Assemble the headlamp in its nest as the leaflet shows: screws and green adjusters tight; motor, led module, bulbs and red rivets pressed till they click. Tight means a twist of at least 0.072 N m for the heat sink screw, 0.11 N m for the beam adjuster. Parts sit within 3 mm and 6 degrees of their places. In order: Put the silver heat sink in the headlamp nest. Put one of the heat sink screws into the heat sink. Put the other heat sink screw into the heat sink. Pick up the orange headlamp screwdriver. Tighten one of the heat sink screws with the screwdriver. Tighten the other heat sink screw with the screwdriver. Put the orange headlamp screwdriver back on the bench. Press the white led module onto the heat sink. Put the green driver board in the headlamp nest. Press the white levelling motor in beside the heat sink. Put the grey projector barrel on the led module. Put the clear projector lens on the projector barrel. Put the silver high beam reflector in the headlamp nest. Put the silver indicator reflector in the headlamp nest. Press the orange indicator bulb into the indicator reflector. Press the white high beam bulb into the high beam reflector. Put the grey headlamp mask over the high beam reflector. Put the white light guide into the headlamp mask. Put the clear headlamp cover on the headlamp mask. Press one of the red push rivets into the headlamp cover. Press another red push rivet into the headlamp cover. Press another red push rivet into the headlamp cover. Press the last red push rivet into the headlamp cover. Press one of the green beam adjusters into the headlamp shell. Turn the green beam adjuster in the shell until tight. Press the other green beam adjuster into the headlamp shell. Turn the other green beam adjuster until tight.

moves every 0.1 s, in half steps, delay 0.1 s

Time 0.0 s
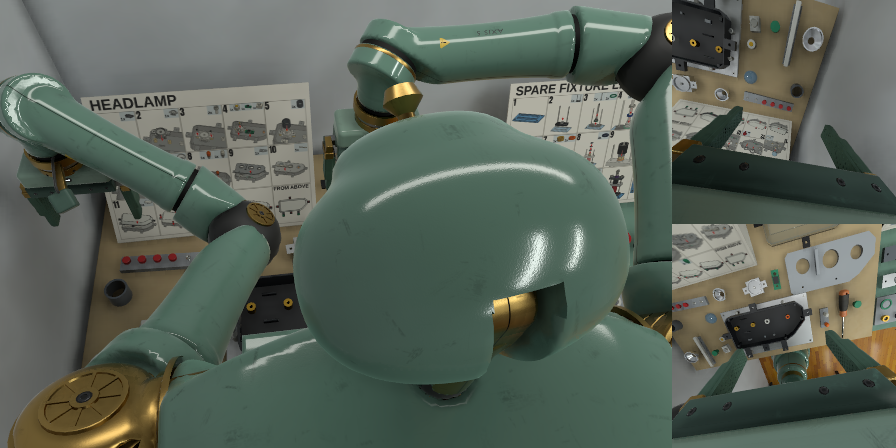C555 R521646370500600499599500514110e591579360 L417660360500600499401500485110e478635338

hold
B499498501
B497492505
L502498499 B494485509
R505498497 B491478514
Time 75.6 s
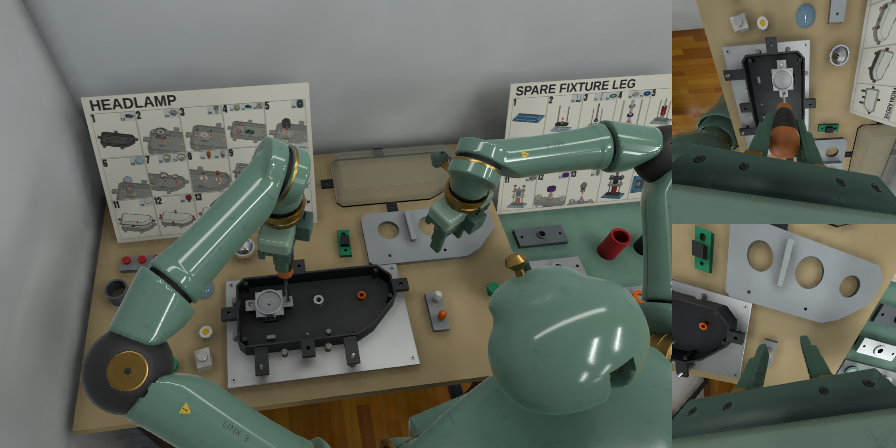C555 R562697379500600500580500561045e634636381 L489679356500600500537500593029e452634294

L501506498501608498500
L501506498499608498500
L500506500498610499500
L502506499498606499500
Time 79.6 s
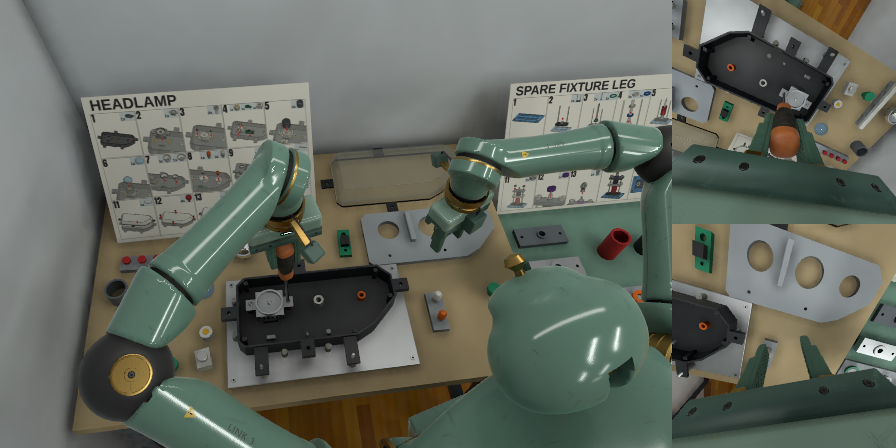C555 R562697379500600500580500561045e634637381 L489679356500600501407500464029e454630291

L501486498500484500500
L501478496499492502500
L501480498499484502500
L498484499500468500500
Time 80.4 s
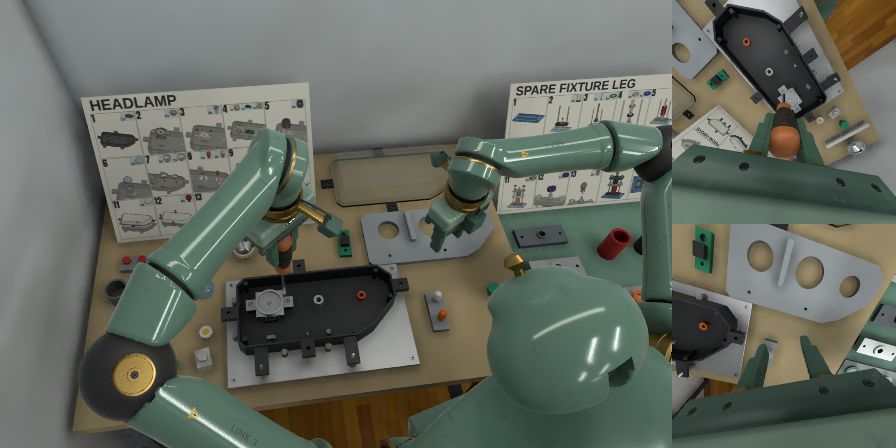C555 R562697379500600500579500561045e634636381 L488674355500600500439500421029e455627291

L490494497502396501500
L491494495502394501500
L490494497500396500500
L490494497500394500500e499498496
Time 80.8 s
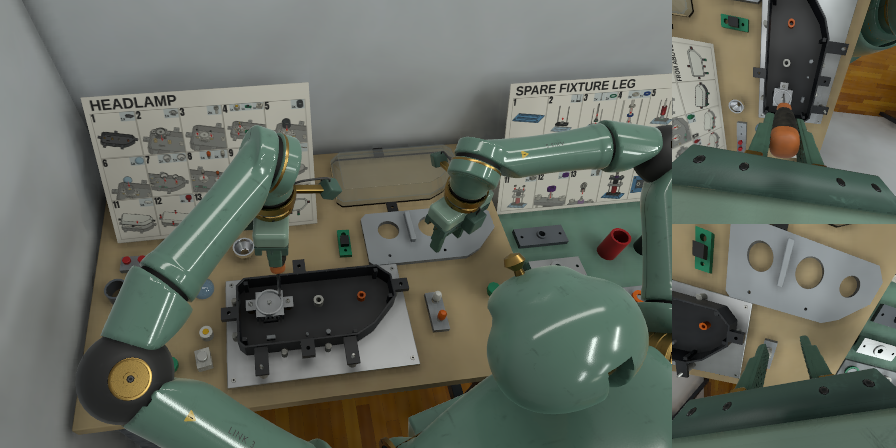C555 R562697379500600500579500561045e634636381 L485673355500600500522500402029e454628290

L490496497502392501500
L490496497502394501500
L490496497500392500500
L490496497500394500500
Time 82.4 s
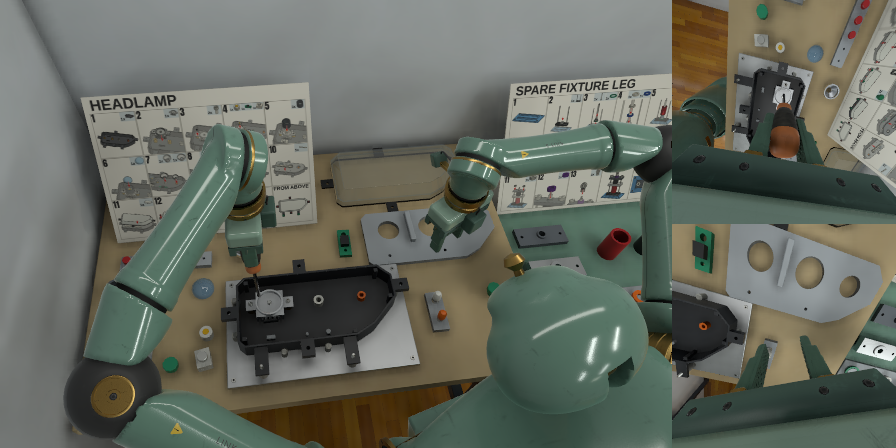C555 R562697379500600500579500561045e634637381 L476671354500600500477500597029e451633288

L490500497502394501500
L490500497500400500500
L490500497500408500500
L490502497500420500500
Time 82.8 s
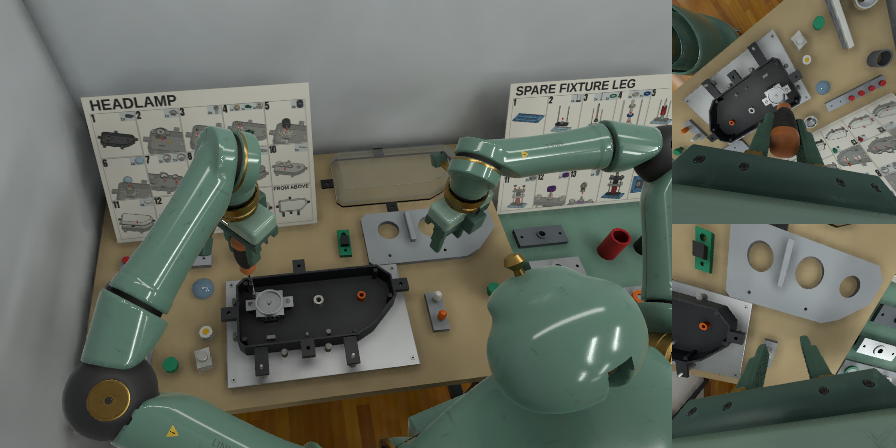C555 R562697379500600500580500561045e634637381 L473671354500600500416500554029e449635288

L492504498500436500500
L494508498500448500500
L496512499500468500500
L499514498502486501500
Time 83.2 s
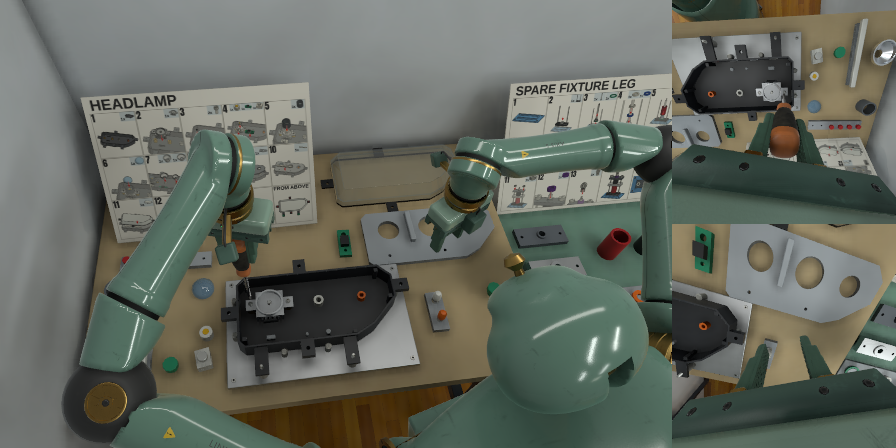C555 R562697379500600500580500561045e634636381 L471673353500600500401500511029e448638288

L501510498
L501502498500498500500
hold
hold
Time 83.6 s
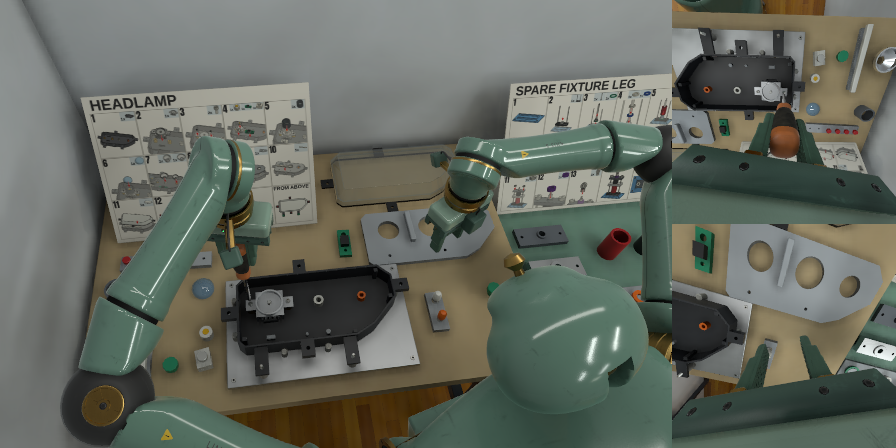C555 R562697379500600500580500561045e634637381 L471675353500600501400500507029e447640287

hold
L501506498
L501514498
L500516500
L500514500500508500500
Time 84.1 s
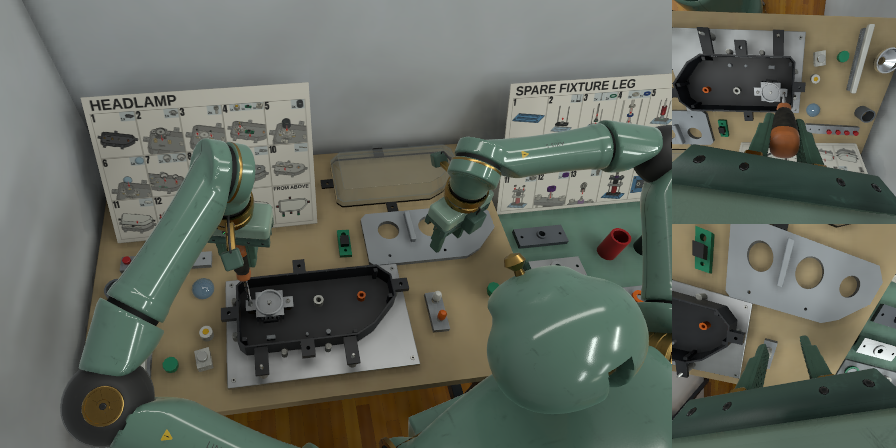C555 R562697379500600500580500561045e634637381 L471677353500600501400500507029e447640287

L501508498500548500500
L501504498500592500500e502488492
L500506500498612499500
L500506500498616499500
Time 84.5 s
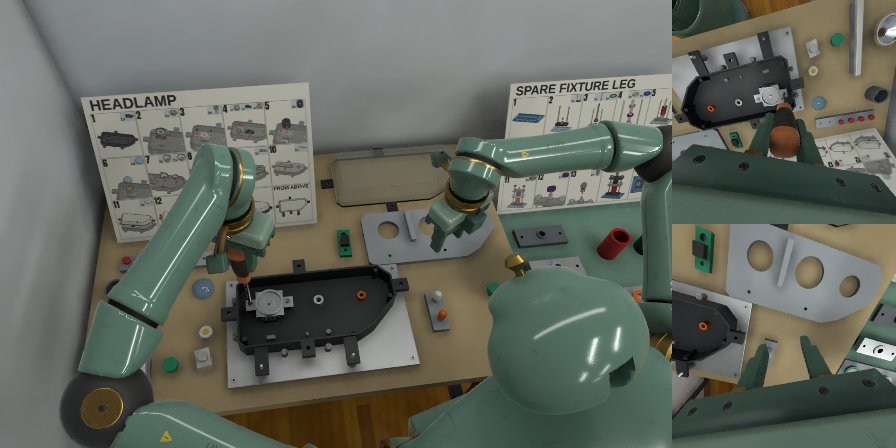C555 R562697379500600500579500561045e634636381 L471678353500600501414499550029e447639286

L500504500498616499500
L501504498500616500500
L501504498500616500500
L502504499498616499500
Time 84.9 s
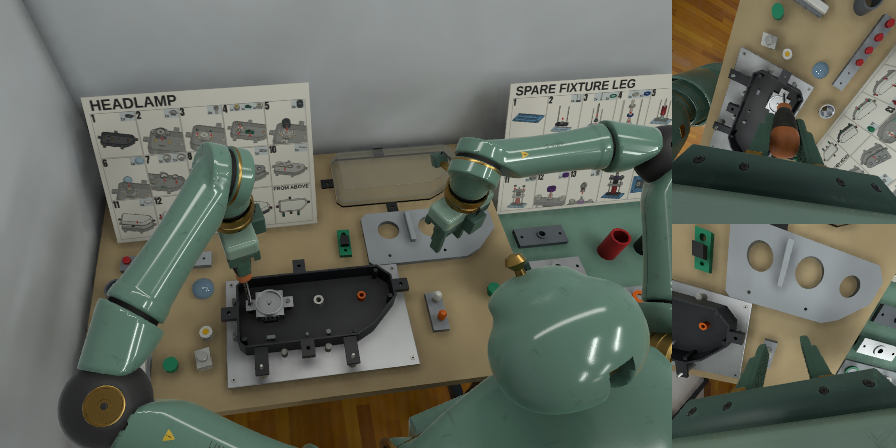C555 R562697379500600500579500561045e634636381 L471678353500600501483499599029e448637286

L502504501498616499500
L501504498498616499500
L501504498499616498500
L501504498499614498500
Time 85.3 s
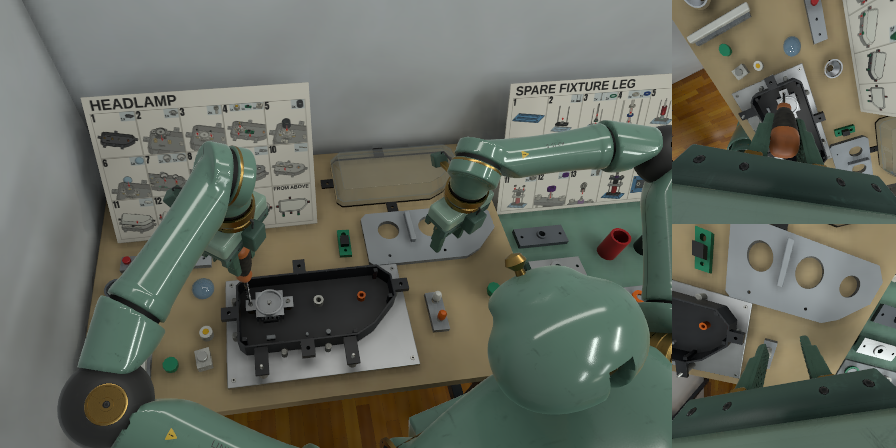C555 R562697379500600500580500561045e634636381 L472678353500600500556500583029e448636286

L501504498498616499500
L501504496498618499500
L501504496499618498500
L501504498499616498500e505490497
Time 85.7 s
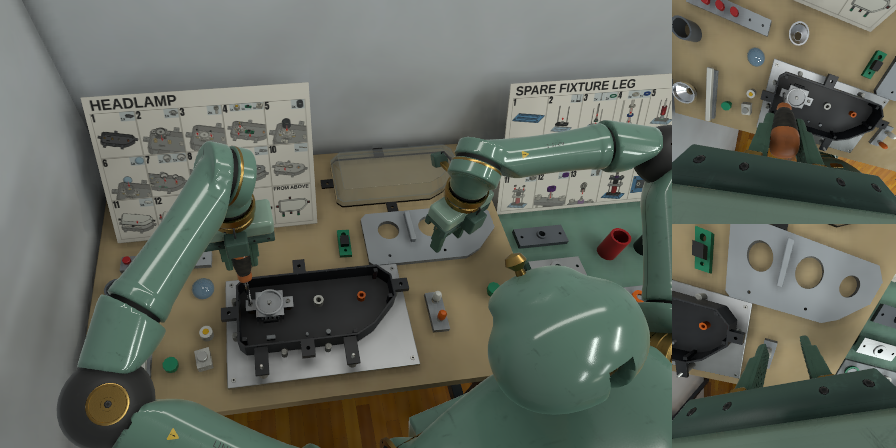C555 R562697379500600500580500561045e634636381 L472678353500600500599500511029e449634285

L501504498498614499500
L501504498498616499500
L501504498498618499500
L499504498498618499500
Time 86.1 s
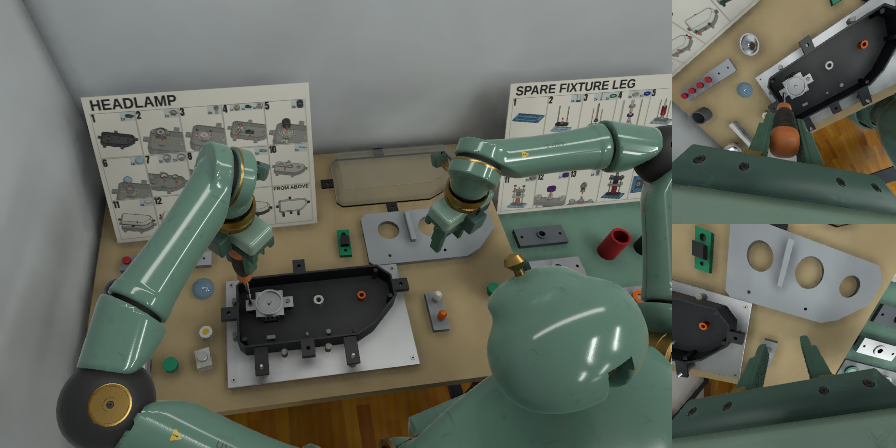C555 R562697379500600500580500561045e634637381 L472678353500600500573500432029e450632284

L499504498498614499500
L499504498498616499500
L499504498498616499500
L501504498498616501500
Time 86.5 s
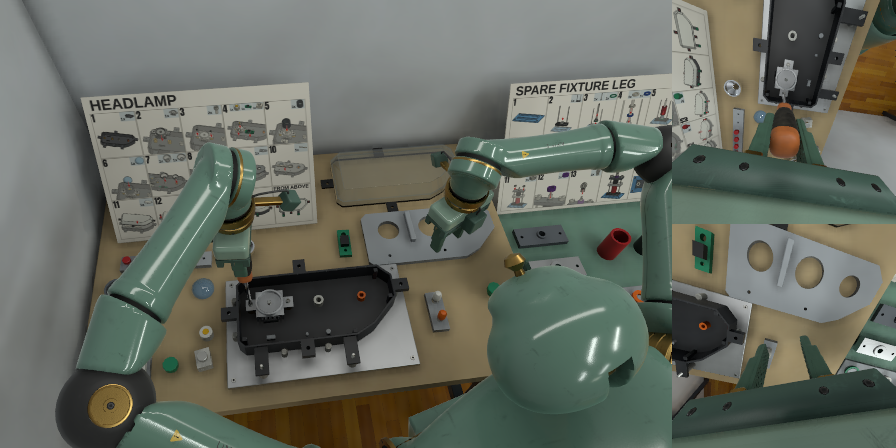C555 R562697379500600500580500561045e634637381 L472678353500600501494501400029e450632284

L501504498498614501500
L498504499498610499500
L498504499498570499500
hold
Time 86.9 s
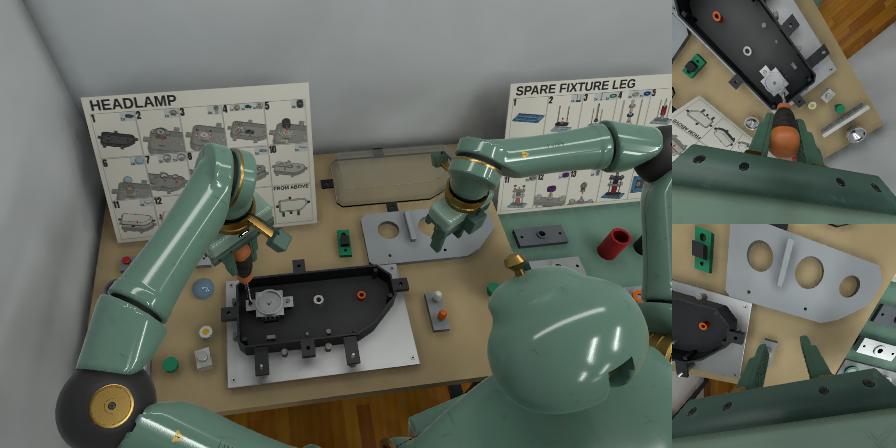C555 R562697379500600500580500561045e634637381 L471678353500600501422500438029e450631284

hold
hold
L499496498
L499490498500492500500
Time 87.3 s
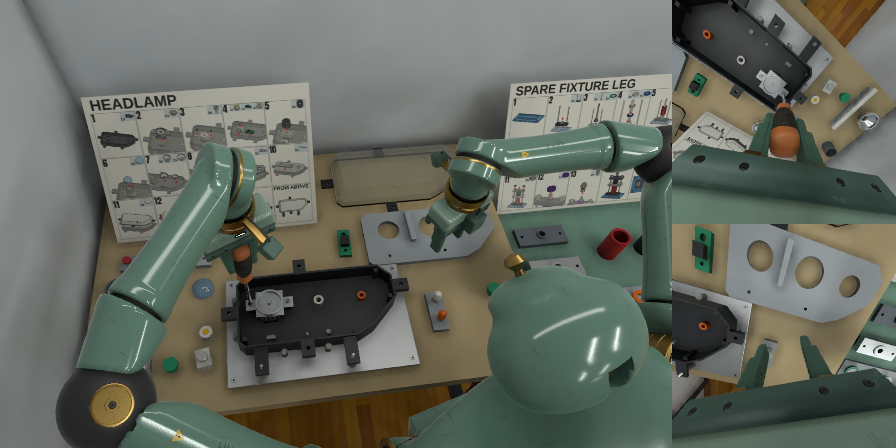C555 R562697379500600500580500561045e634637381 L471678353500600501415500447029e451631284

L501488498499452502500
L502494499499406502500e496510507
L502498499500386500500
R500500500 L501500498501384498500
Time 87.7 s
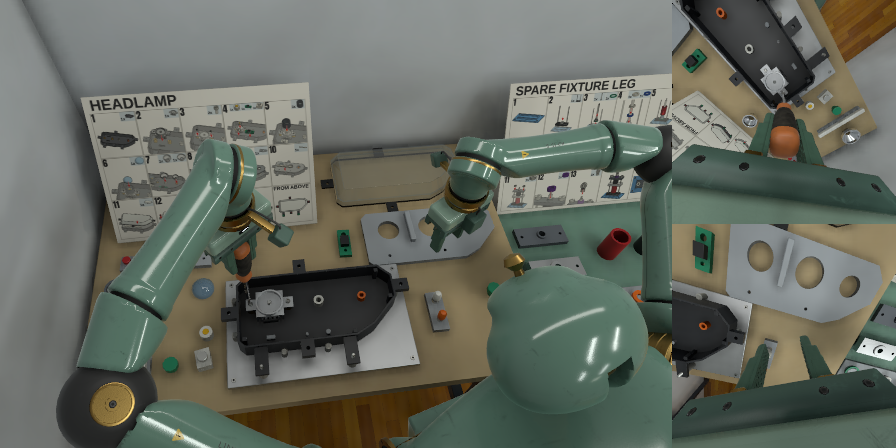C555 R562697379500600500579500561045e634636381 L471677353499600500440499420029e450631284

L501498498502382501500
L502498499502384501500
L502498499502382501500
L500500500500382500500
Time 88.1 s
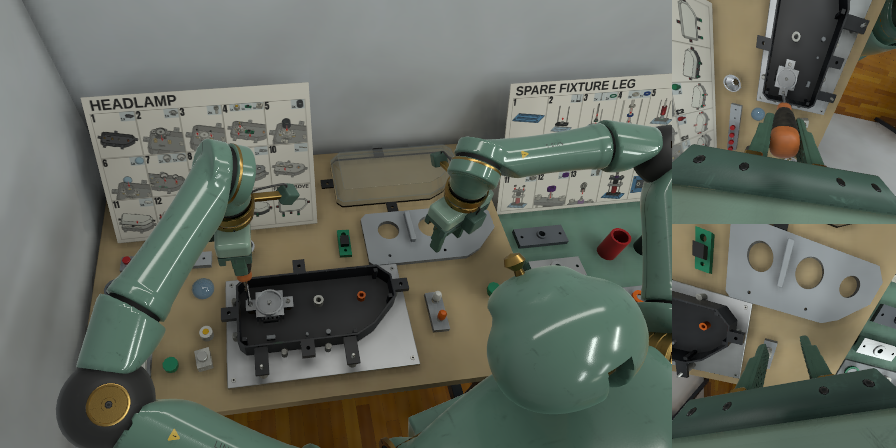C555 R562697379500600500579500561045e634636381 L472677353500600500524500403029e449633285

L500500500500382500500
L502498501500382500500e499502502
L502498499500382500500
L501498498501382502500
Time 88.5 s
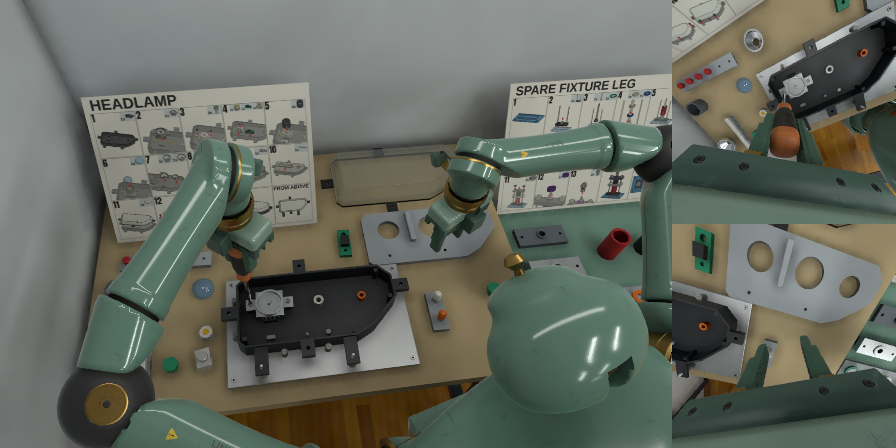C555 R562697379500600500579500561045e634636381 L472677353501600499595499468029e449635286

L500500500501382502500
L500498500500380500500
L501498498500382500500
L501498498500380500500
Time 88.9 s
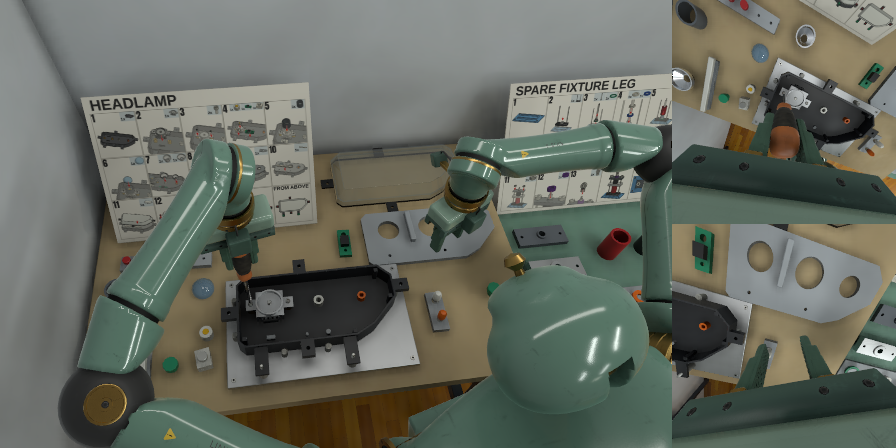C555 R562697379500600500580500561045e634636381 L472677353501600500590500544029e448637286

L501500498500382500500e498504499
L500500500500384500500
L500498500499382502500
L501498498499382502500
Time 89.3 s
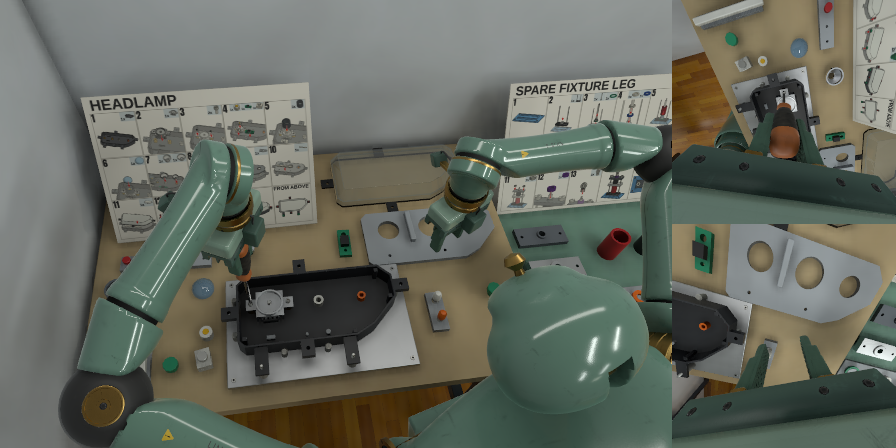C555 R562697379500600500579500561045e634636381 L471677353501600500521500598029e447639287

L502498499500382500500
L501500498502392501500
L501508498500432500500
L501514498500484500500
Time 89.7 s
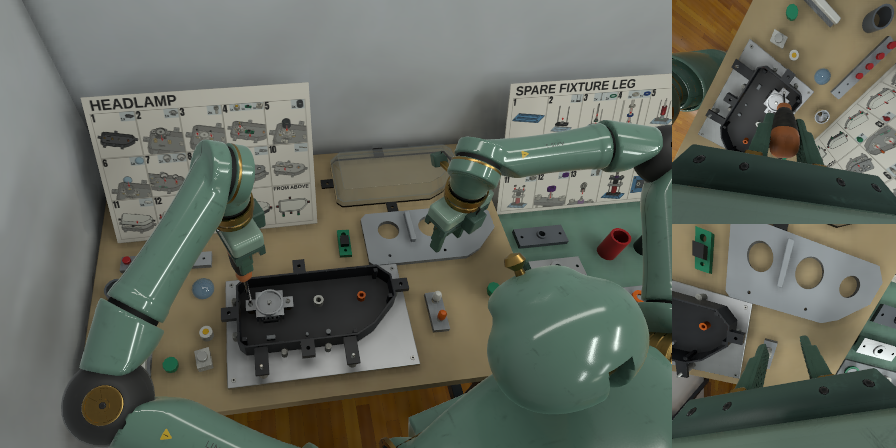C555 R562697379500600500579500561045e634636381 L471677353500600501439500579029e446642288

L500510500500546500500
L500506500498594499500
L500506500498614499500
L501506498498618499500
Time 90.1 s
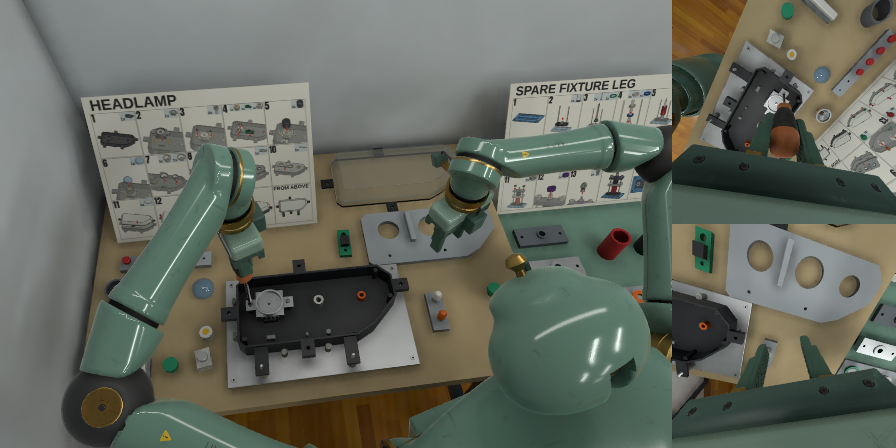C555 R562697379500600500580500561045e634636381 L471678353500600501471500596029e447641287

L501506498498622499500
L501506498499622498500
L501506498499620498500
L502506499498620499500
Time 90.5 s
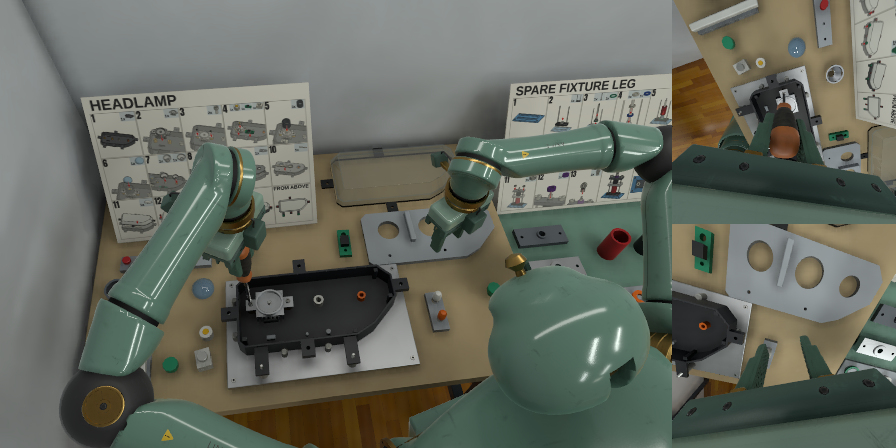C555 R562697379500600500580500561045e634636381 L471678353500600500547500588029e447639287

L502506499498620499500
L501506498499620498500
L501506498499618498500
L501506498499620498500
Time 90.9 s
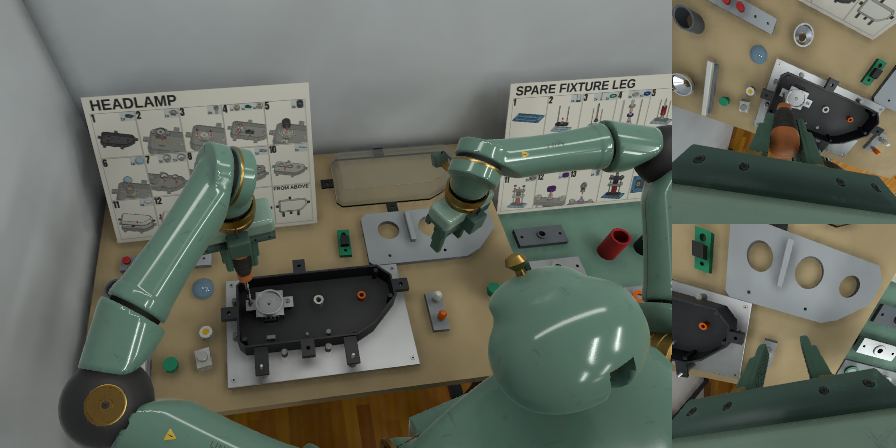C555 R562697379500600500579500561045e634636381 L472678353500600500598500519029e448637286

L501506498498622499500
L501506498498620499500
L499506498496622499500
L499506498496620499500
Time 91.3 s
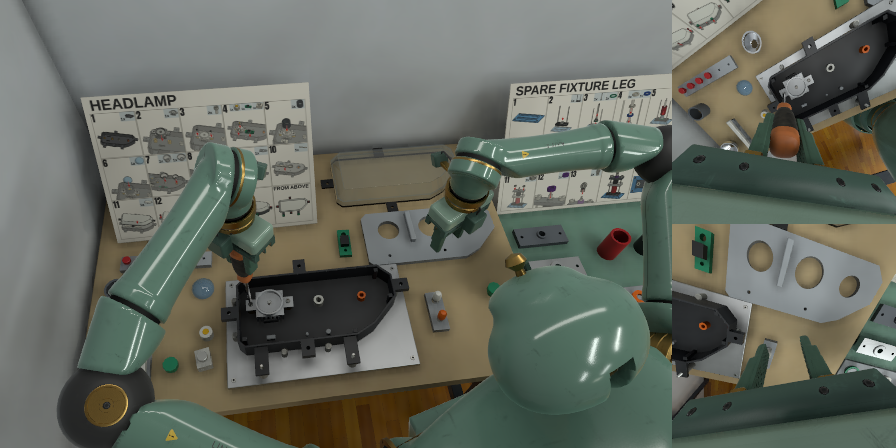C555 R562697379500600500580500561045e634636381 L472678353499600500568501427029e449635285

L499506498498620499500
L499506498498620499500
L499506498496620499500
L499506498496620499500
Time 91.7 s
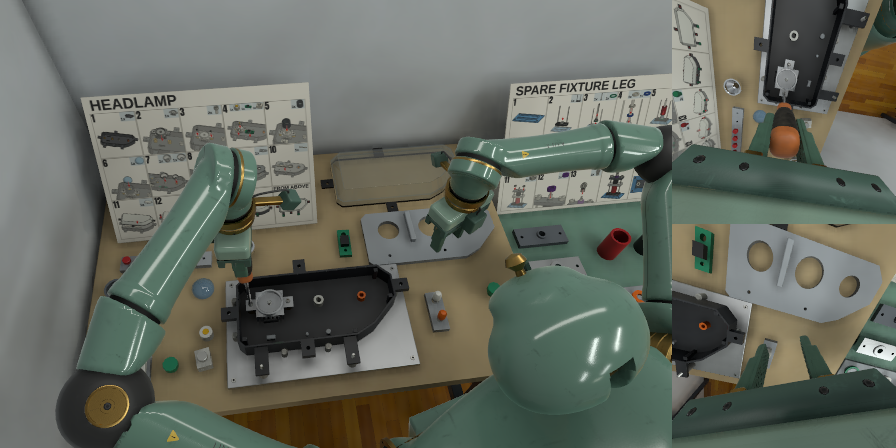C555 R562697379500600500579500561045e634636381 L472678353500600501496501400029e449634285

L499506498498620499500
L499506498498612499500
L501506498498570501500
L500506500498528501500
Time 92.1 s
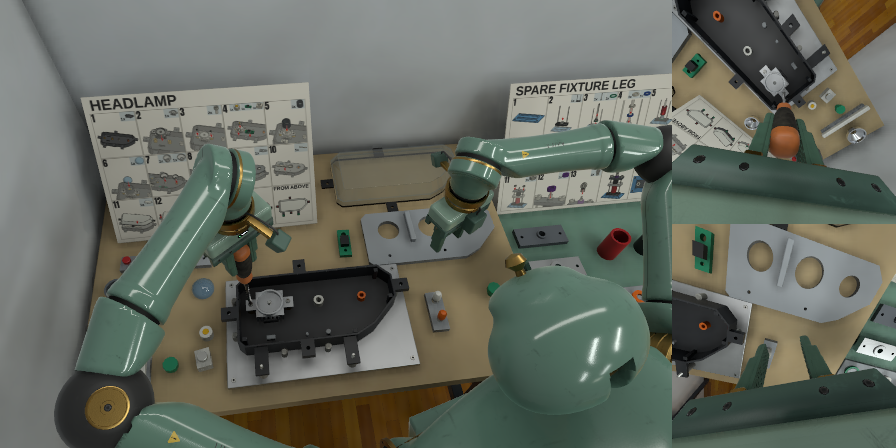C555 R562697379500600500579500561045e634636381 L471678353500600501422501438029e449633284

hold
hold
L499496498
L499490498498492499500
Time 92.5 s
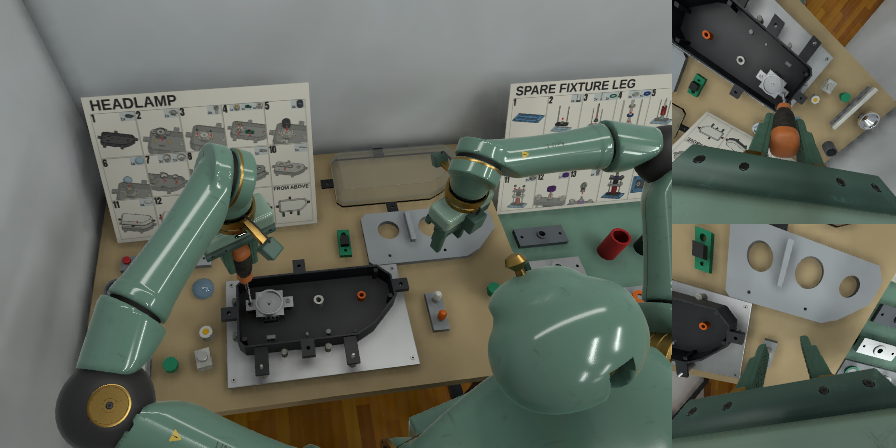C555 R562697379500600500580500561045e634636381 L472678353500600501415500447029e450632284

L501490498500450500500
L501494498499406502500
L501498498500388500500e500500500
L502498499502382501500
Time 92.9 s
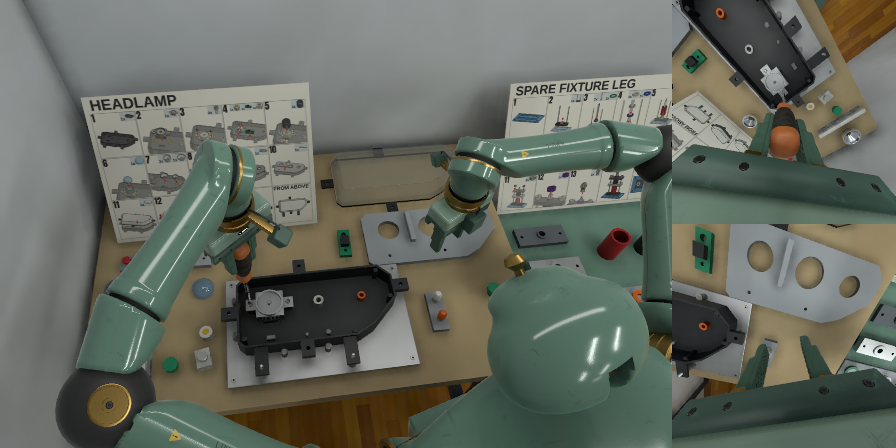C555 R562697379500600500579500561045e634636381 L471677353499600500439499420029e450632285

L502498499502382501500
L502498499502384501500
L500500500500382500500
L500498500500382500500
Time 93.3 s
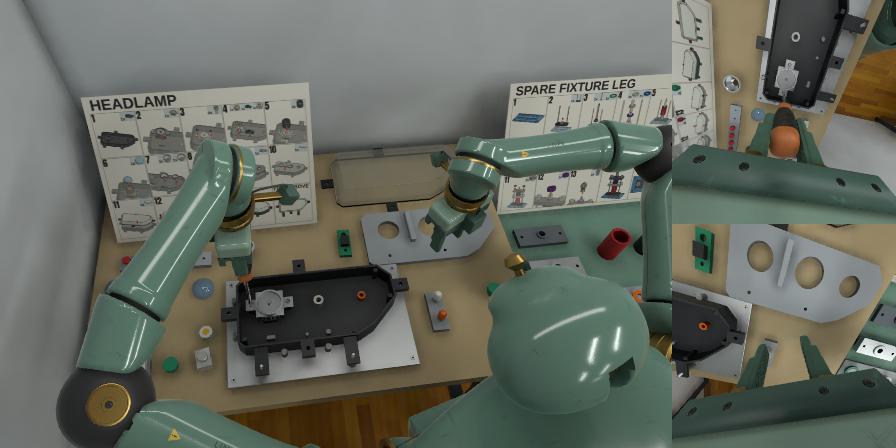C555 R562697379500600500579500561045e634636381 L471677353500600500524500403029e449633285

L502498499500380500500
L502498499501382502500
L501500498501380502500
L500500500502382501500
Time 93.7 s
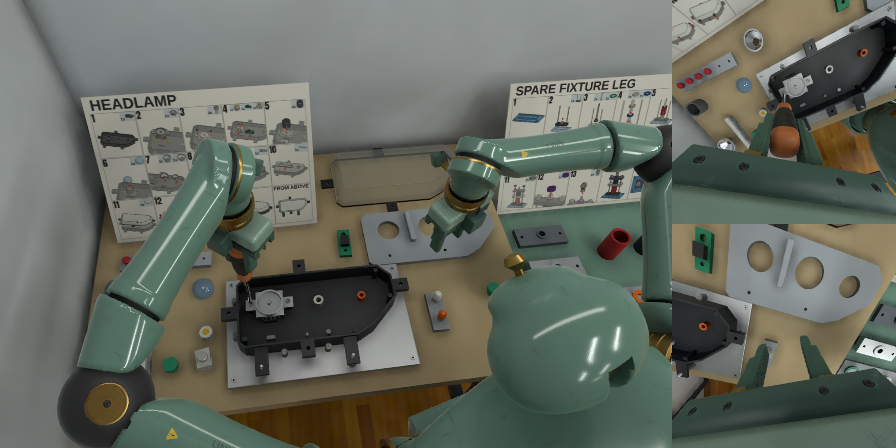C555 R562697379500600500580500561045e634636381 L472677353500600499591500458029e449635286

L500498500500384500500e498504499
L500498500500382500500
L502498501500380500500
L501500498500384500500
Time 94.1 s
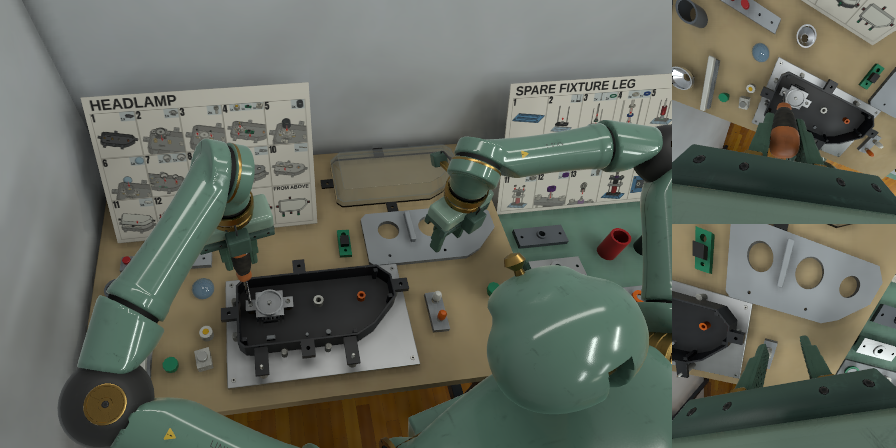C555 R562697379500600500579500561045e634636381 L471677353501600500589500545029e448637286

L501500498499384502500
L501498498501384502500
L501498498502382501500
L500498500500382500500
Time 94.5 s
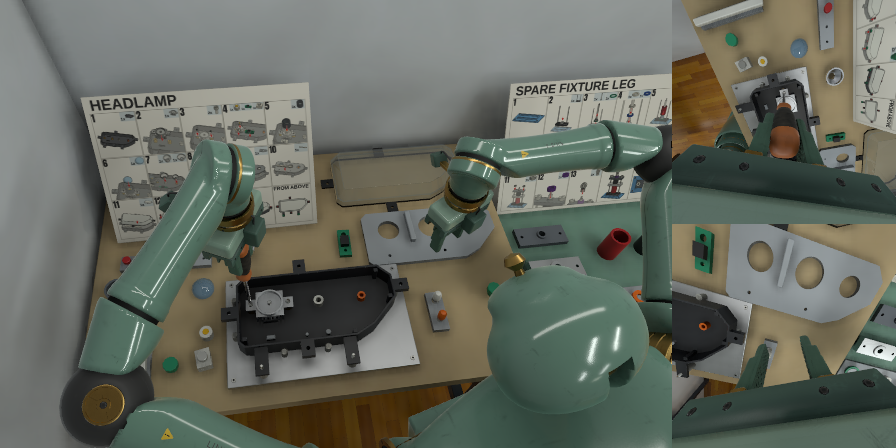C555 R562697379500600500579500561045e634636381 L471677353500600500521500598029e447640287

L500500500500380500500
L501500498500392500500
L501508496500432500500
L501514498500484500500
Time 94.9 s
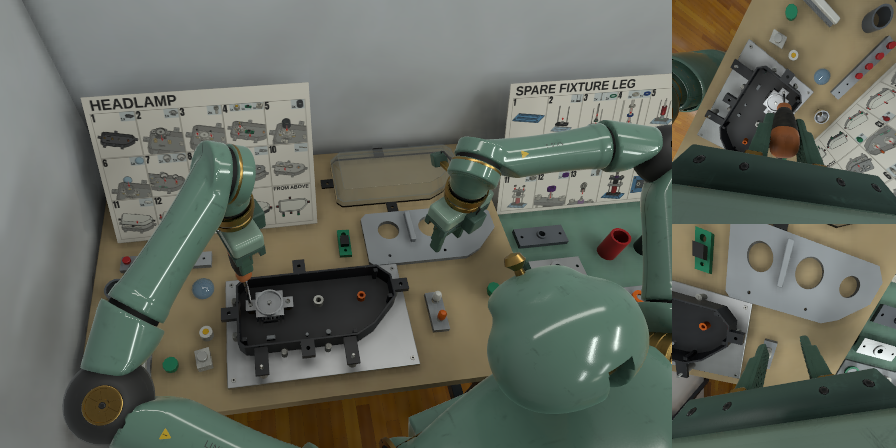C555 R562697379500600500580500561045e634636381 L471677353500600501434500576029e446643288

L500510500500546500500
L500508500498594499500
L500508500498616499500
L500506500498620499500
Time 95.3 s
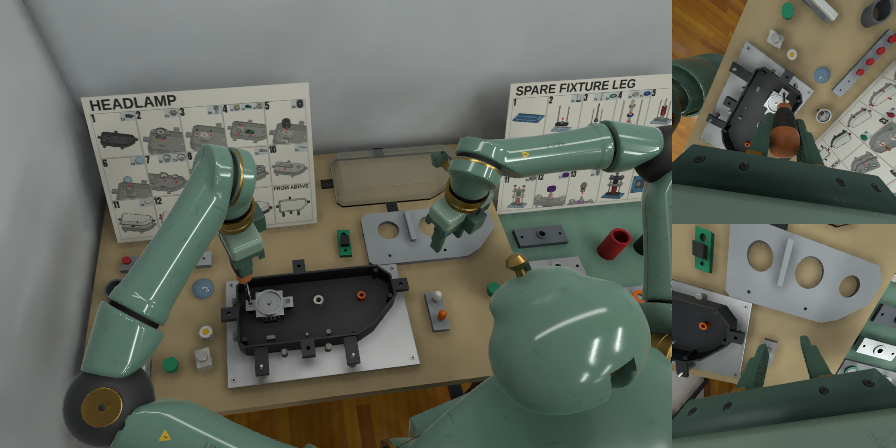C555 R562697379500600500580500561045e634636381 L471678353500600500471500596029e446642288

L500506500498620499500
L501506498499618498500
L501506498499620498500
L501506498501622498500
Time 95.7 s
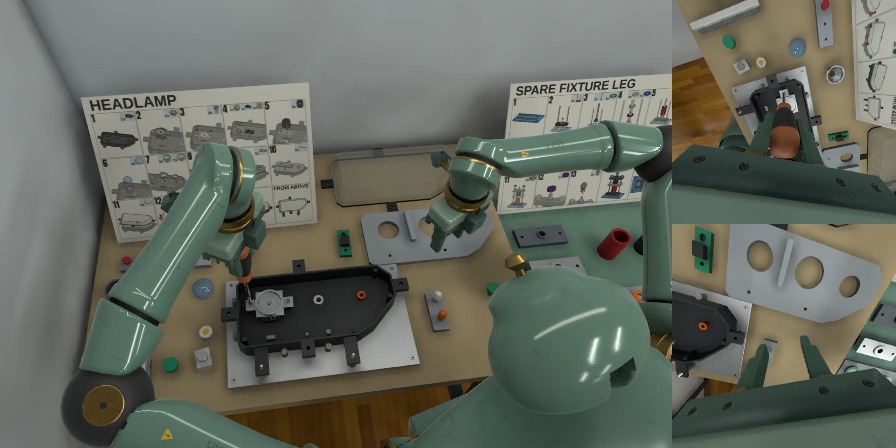C555 R562697379500600500580500561045e634636381 L471678353500600500546500589029e447640287

L502506499498622499500
L502506499498620499500
L501506498499620498500
L499506498499620498500
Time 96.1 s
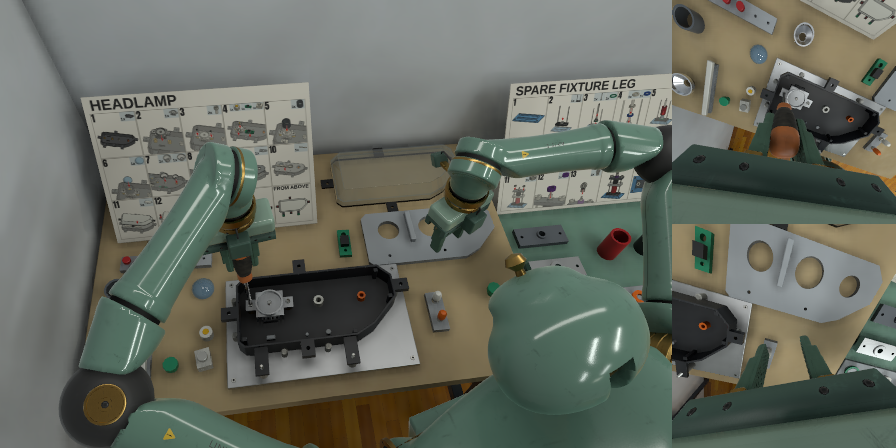C555 R562697379500600500580500561045e634636381 L472678353499600500598501519029e448638286

L501506498499620498500e505488497
L501506498498620499500
L501506498498620499500
L499506498497620497500
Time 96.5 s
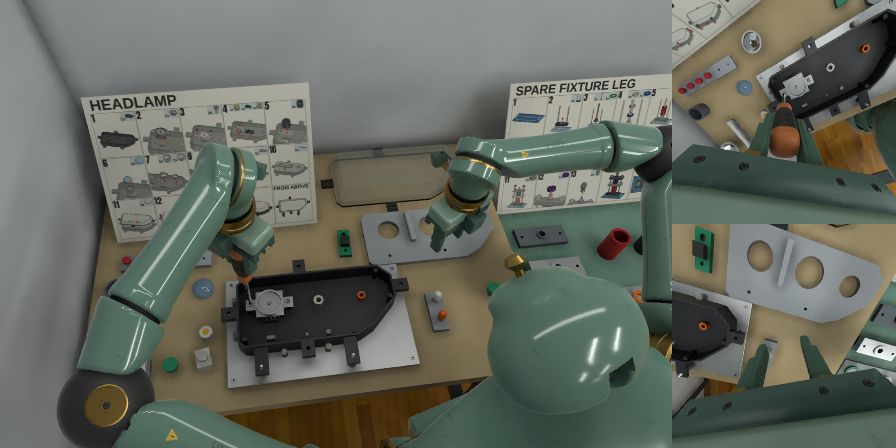C555 R562697379500600500580500561045e634637381 L472679353499600500576501435029e449635285

L499506498497622497500
L501506498498622499500
L501506498498622499500
L499506498498620499500
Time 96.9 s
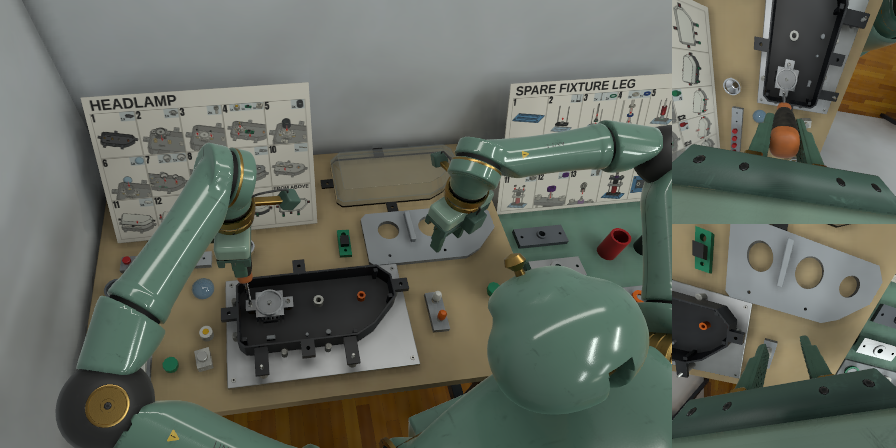C555 R562697379500600500579500561045e634636381 L472679353499600500497500400029e449634285

L498506499496620499500
L498506499498612499500
L501506498498572499500
hold
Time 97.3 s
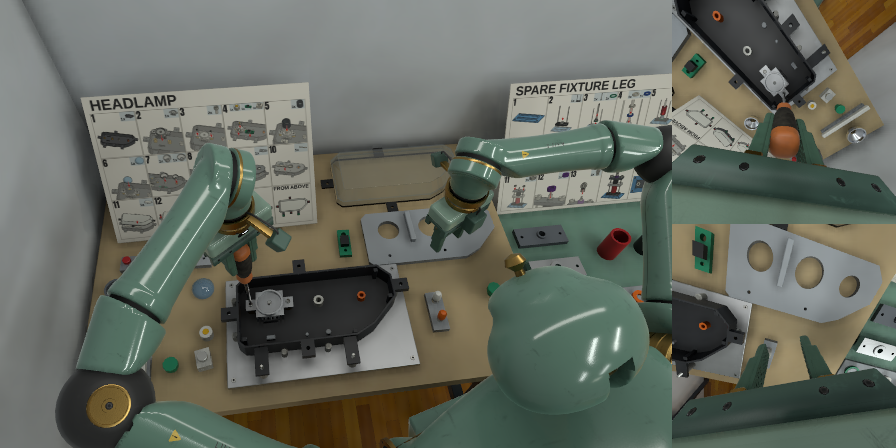C555 R562697379500600500580500561045e634637381 L471679353500600501422500438029e449633284

hold
hold
L499496498
L499490498498494499500
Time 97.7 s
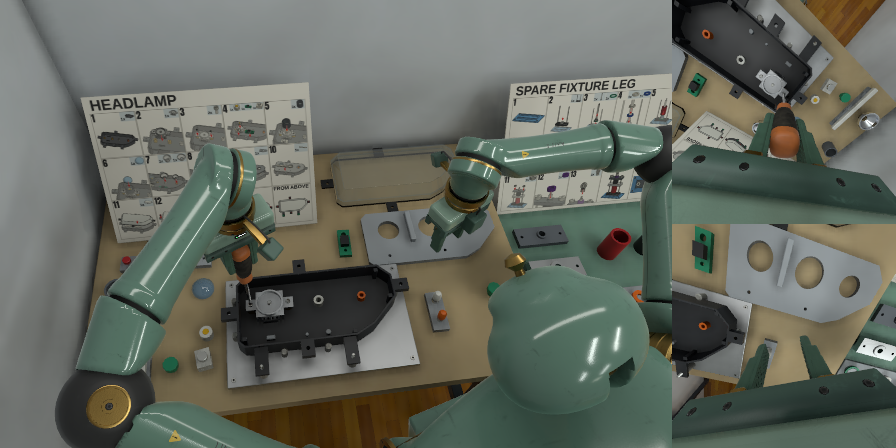C555 R562697379500600500580500561045e634637381 L471679353500600501415500447029e450632284

L501488498500452500500
L502492499499406502500
L502498499499386502500e501500504
L502500499502384501500
